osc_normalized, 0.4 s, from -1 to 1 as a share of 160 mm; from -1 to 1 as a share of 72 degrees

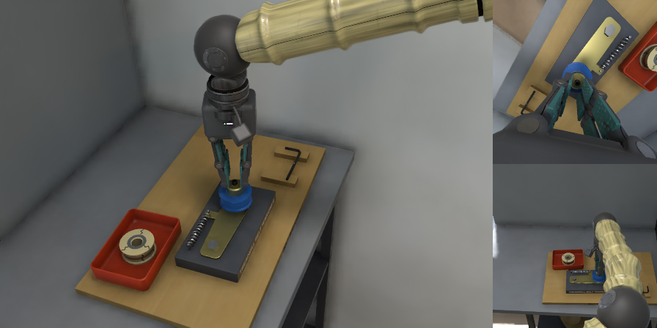R 778 210 113, 0 0 -100, 27 96 0, 19. Camera 142 322 660, 75 -16 -64, -24 -97 -5

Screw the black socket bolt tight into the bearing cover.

[-0.015, 0.062, -0.002, -0.005, -0.003, 0.666, 0.66]
